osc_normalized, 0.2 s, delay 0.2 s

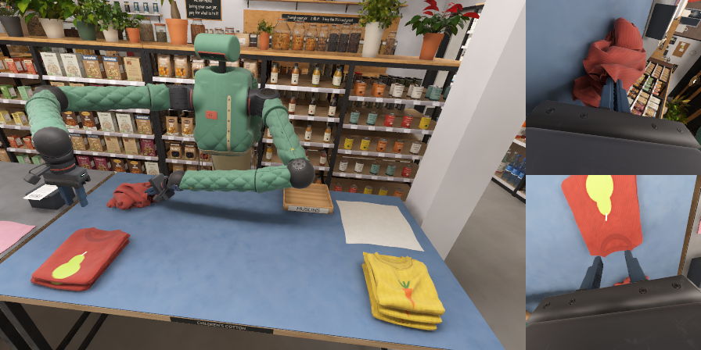R 817 -323 211, 0 0 -100, -1 -100 0, 40. L 517 -259 61, -21 -84 -50, -12 -49 87, 3. Base. Camera 1426 316 711, -87 -5 -49, -9 100 5

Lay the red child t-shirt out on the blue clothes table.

[0.000, 0.000, 0.000, 0.000, 0.000, 0.000, 0.28, 0.003, 0.003, 0.131, 0.041, 0.001, 0.002, 1.00, 0.000, 0.000, 0.000]
